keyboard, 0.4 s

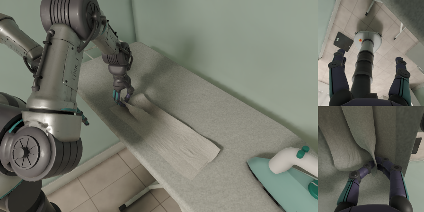R -134 502 598, 0 100 0, -79 0 -61, 0, tips 0 2 96, 8 11 97, -8 14 97. L -276 477 503, 0 100 0, 94 0 -35, 83, tips 0 50 96, 8 -49 97, -8 -49 97. Camera 1404, -4 66 75, 100 6 0

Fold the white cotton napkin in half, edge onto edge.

R> d3 thumb 0 -10 5 index 0 6 3 middle 0 5 2
